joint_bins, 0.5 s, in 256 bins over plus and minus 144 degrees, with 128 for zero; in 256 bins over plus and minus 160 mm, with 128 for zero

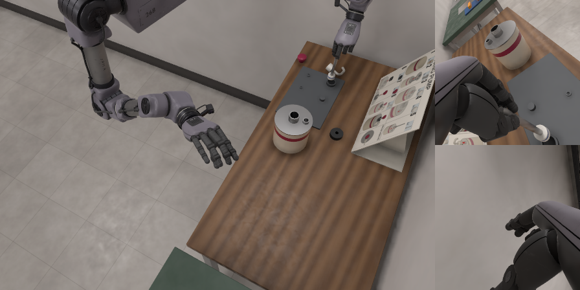R joints -7 9 136 152 36 -158, 524 -238 465, 83 -30 -46, 49 0 87, 96, tips 15 -12 123, 26 105 124, 5 106 125, -16 106 122, -40 102 103. L joints 11 48 75 83 -89 -87, 415 510 199, 0 1 -100, -26 97 1, 3, tips 15 -36 124, 21 -54 125, 5 -55 125, -12 -41 57, -27 -38 53. Torso joints 607. Base. Camera 850 -522 1240, -40 34 -85, 72 69 -7

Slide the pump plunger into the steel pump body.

128 128 128 128 128 128 255 128 128 128 128 128 128 128 128 128 128 128 128 128 128 128 120 134 151 133 134 146 0 129 124 126 127 130 127 128 130 127 128 127 127 128 127 127 128 128 128 128
